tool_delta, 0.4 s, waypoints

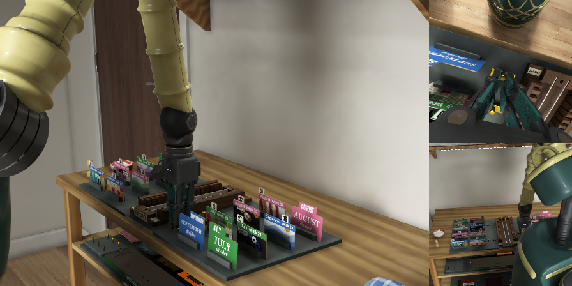R -88 500 1336, 0 100 0, -56 0 83, 11. Camera 541, 0 24 97, 100 2 0

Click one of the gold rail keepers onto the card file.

R501505463500500500495
